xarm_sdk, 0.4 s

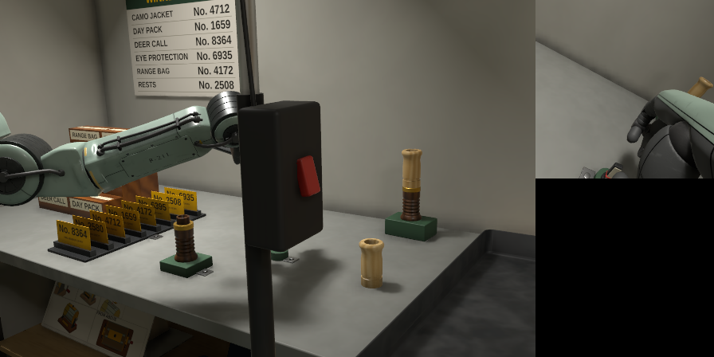R 450 -572 878, 15 7 -99, 90 -42 11, 27, tips 22 24 129, 22 89 131, 8 52 90, -13 49 79. Base. Camera -516 -881 1195, 92 31 -23, 31 -95 -4
arm.set_servo_cartesian([450.1, -571.5, 877.7, 173.6, -7.3, 65.6])
arm.set_gripper_position(200)
arm.move_thumb(21.7, 24.3, 128.9)
arm.move_index(22.2, 88.7, 131.0)
arm.move_middle(7.9, 52.3, 89.6)
arm.move_ring(-13.2, 48.6, 79.4)
base.move(0.0, 0.0, 0.0)

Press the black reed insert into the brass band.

arm.set_servo_cartesian([452.8, -576.4, 872.1, 173.0, -7.1, 66.2])
arm.set_gripper_position(203)
arm.move_thumb(21.6, 23.8, 128.9)
arm.move_middle(7.9, 52.3, 89.7)
arm.move_ring(-13.2, 48.6, 79.5)
base.move(0.1, 0.0, 0.0)
